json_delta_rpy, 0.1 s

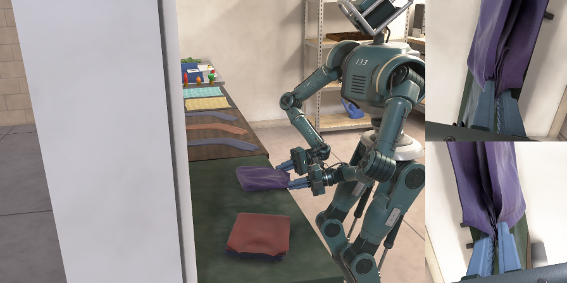R 387 -78 808, 96 16 -21, 21 0 98, 7. L 388 84 809, 96 -17 -20, -21 -1 -98, 6. Base. Camera 871 1556 1555, -12 -93 -34, -99 15 -5

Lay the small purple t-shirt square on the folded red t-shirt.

{"right": {"position": {"x": 0.1, "y": 0.2, "z": 4.8}, "rotation": {"roll": -0.1, "pitch": 1.2, "yaw": 0.0}, "grip": 0.04}, "left": {"position": {"x": 0.6, "y": 0.6, "z": 5.7}, "rotation": {"roll": -0.2, "pitch": 1.3, "yaw": 0.0}, "grip": 0.05}}
